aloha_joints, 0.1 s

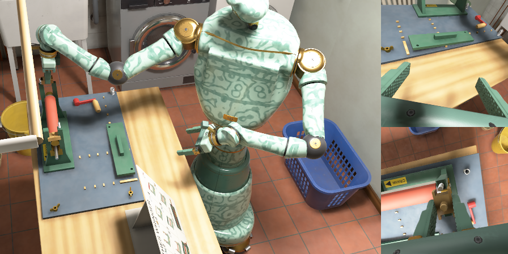R joints 56 39 63 70 26 -148 -149, 275 -745 250, 8 -12 -99, -83 -55 0, 26. L joints 63 21 -91 110 70 -36 8, 330 -137 173, 0 -85 -53, -100 -1 1, 110. Torso joints 438. Base. Camera 1549 125 1532, -69 -14 -71, -29 95 9
[1.098, 0.367, -1.586, 1.912, 1.224, -0.624, 0.140, 1.00, 0.976, 0.685, 1.108, 1.223, 0.452, -2.576, -2.600, 0.24, 0.438, 0.000, 0.000, 0.000]

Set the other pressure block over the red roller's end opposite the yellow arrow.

[1.098, 0.367, -1.585, 1.913, 1.223, -0.625, 0.141, 1.00, 0.937, 0.682, 1.115, 1.213, 0.460, -2.541, -2.606, 0.15, 0.438, 0.000, 0.000, 0.000]
